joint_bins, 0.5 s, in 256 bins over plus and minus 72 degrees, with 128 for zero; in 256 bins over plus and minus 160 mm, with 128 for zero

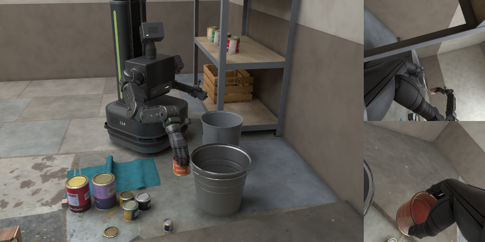R joints 65 38 -16 49 21 -71 16, 677 -528 329, 10 -5 -99, 85 -51 11, 63, tips 12 4 105, 18 79 106, 3 80 105, -11 78 102, -23 77 91. L joints -59 20 31 134 147 -55 8, 242 229 323, 12 -89 44, -98 -3 21, 81, tips 13 10 103, 18 -89 104, 3 -89 105, -11 -90 102, -24 -88 86. Torso joints 24. Camera 1400 -1494 1047, -55 73 -41, 80 60 0

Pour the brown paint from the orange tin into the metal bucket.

133 113 116 129 118 128 126 152 128 128 128 128 128 128 128 128 128 128 128 128 128 128 128 128 128 128 128 128 128 128 255 128 128 128 128 128 128 128 128 128 128 128 128 128 128 128 128
